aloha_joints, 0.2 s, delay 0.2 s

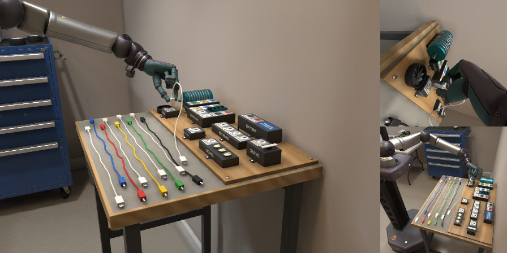R joints -68 90 -68 67 18 43 24, 637 196 891, 0 -73 -68, 100 0 0, 3, tips 17 33 125, 16 57 126, 7 45 62, -10 43 56, -22 42 51. Torso joints 751. Base. Camera 265 -842 1190, 36 87 -34, 92 -39 -2
[-1.179, 1.573, -1.186, 1.173, 0.320, 0.744, 0.422, 0.03, 0.017, 0.033, 0.125, 0.016, 0.057, 0.126, 0.007, 0.045, 0.062, -0.010, 0.043, 0.056, -0.022, 0.042, 0.051, 0.751, 0.000, 0.000, 0.000]

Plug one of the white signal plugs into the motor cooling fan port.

[-1.177, 1.588, -1.182, 1.165, 0.322, 0.741, 0.435, 0.00, 0.018, 0.045, 0.122, 0.018, 0.044, 0.122, 0.007, 0.045, 0.063, -0.011, 0.044, 0.055, -0.021, 0.042, 0.051, 0.751, 0.000, 0.000, 0.000]
